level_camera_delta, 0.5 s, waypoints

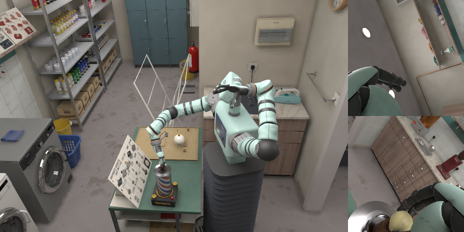R -139 1161 1189, 0 100 1, 27 1 -96, 25, tips 12 22 104, 21 59 105, 5 59 105. L 180 629 1016, -70 21 -68, 69 44 -58, 81, tips 13 10 103, 18 -89 104, 3 -90 105. Base. Camera 2340, -3 57 82, 100 6 0

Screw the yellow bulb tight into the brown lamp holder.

R500500499500619500485t501512497i499495499m500494498 L500500499500500500500t500500500i500500500 B500500500
